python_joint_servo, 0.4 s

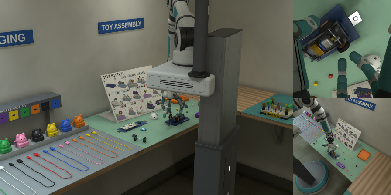R joints 56 58 112 1 9 -44, 300 -354 66, 0 0 -100, 98 -22 0, 59, tips 0 -68 147, 110 -36 132, 13 18 147, -13 18 147, -108 -35 133. Torso joints 871. Base. Camera -549 1533 811, 45 -84 -30, -88 -47 0
arm.servo_j([0.978, 1.018, 1.958, 0.019, 0.163, -0.772])
arm.gripper.move(0.059)
arm.move_thumb(0.000, -0.068, 0.147)
arm.move_index(0.110, -0.036, 0.132)
arm.move_middle(0.013, 0.018, 0.147)
arm.move_ring(-0.013, 0.018, 0.147)
arm.move_little(-0.108, -0.035, 0.133)
torso.move(0.871)
base.move(0.000, 0.000, 0.000)

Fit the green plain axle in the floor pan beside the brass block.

arm.servo_j([0.946, 0.978, 2.015, 0.020, 0.146, -0.743])
arm.move_little(-0.110, -0.035, 0.132)
